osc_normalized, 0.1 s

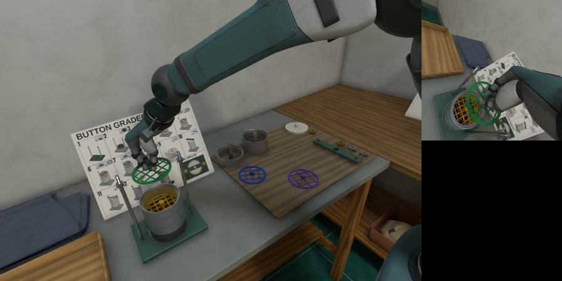R 642 166 249, 0 0 -100, 97 25 0, 6, tips 15 35 124, 21 55 126, 4 57 125. Base. Camera 177 376 586, 63 -58 -51, -72 -68 -11

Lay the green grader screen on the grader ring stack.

[-0.001, 0.002, -0.117, 0.000, 0.000, 0.000, 1.00, 0.000, 0.000, 0.000, 0.000, 0.000, 0.000, 0.000, 0.000, 0.000, 0.000, 0.000, 0.000]
